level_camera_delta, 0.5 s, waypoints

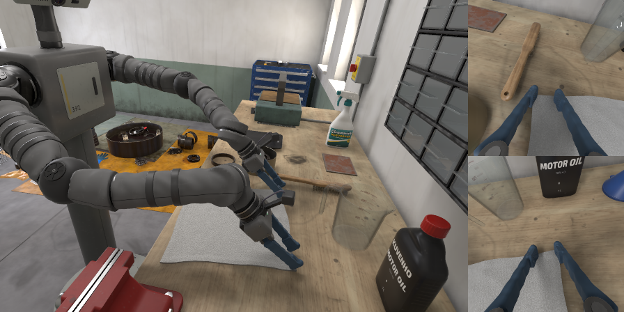R 171 488 434, 68 73 -5, -8 1 -100, 36. L 183 487 705, 68 73 -9, -13 0 -99, 36. Camera 520, 3 47 88, 100 -6 0

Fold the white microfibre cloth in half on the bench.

R503512500500500500500 L503512499500499500500
